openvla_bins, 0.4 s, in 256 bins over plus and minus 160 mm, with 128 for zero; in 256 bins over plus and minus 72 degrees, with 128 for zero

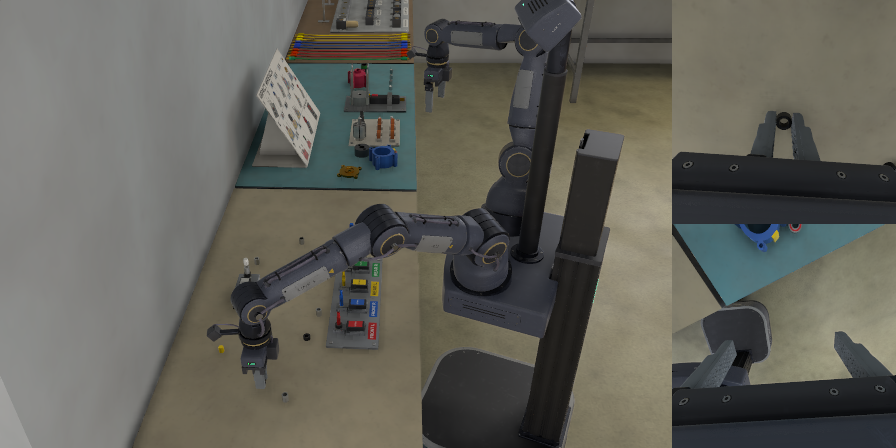R 317 -394 2199, 3 82 57, 43 -52 74, 110. L -166 344 1525, 3 82 57, 8 -57 82, 17. Base. Camera 1177, -3 -82 -57

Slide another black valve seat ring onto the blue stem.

128 128 128 128 128 128 255 167 77 164 128 128 128 32 128 128 128
